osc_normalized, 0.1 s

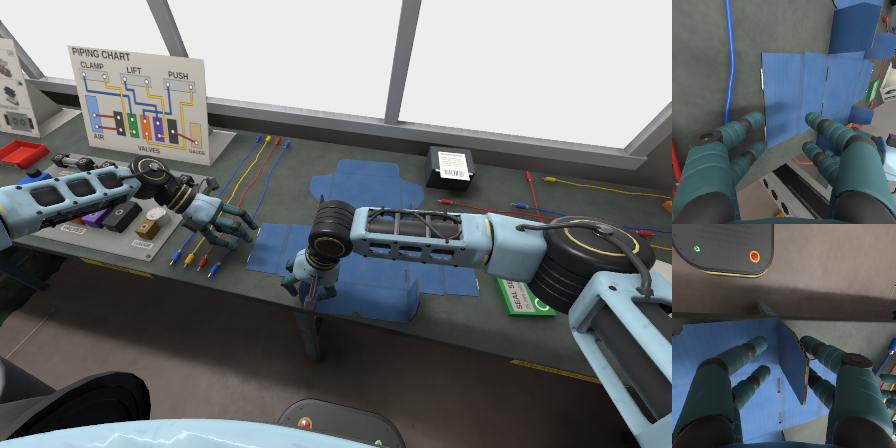R 364 125 43, -1 27 -96, -6 96 27, 32, tips 19 -24 131, 19 24 131, -19 24 131, -19 -24 131. L 452 308 58, 4 -67 -75, 5 -74 67, 43, tips 19 30 131, 19 -29 131, -19 -30 131, -19 29 131. Base. Head 11 52. Camera 128 17 579, 61 12 -79, 20 -98 0

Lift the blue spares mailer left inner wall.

[0.000, 0.000, 0.000, 0.000, 0.000, 0.000, 0.54, 0.000, 0.030, 0.000, 0.000, -0.031, -0.002, 0.000, -0.031, -0.002, 0.000, 0.029, 0.000, 0.000, 0.000, 0.000, 0.000, 0.000, 0.000, 0.23, 0.000, 0.000, 0.000, 0.000, 0.000, 0.000, 0.000, 0.000, 0.000, 0.000, 0.000, 0.000, 0.000, 0.000, 0.000, 0.000, 0.000]
